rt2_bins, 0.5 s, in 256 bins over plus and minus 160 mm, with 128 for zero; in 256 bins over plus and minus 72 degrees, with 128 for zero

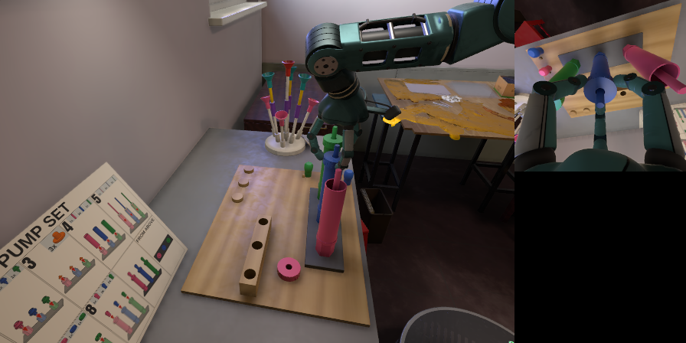R 573 147 222, 0 0 -100, 40 92 0, 46, tips 0 -32 152, 27 16 152, -26 15 152. Base. Camera 436 687 549, 44 -70 -56, -85 -53 -2

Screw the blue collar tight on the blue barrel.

0 128 128 128 128 128 133 174 128 120 130 137 134 131 120 133 131 128 128 128
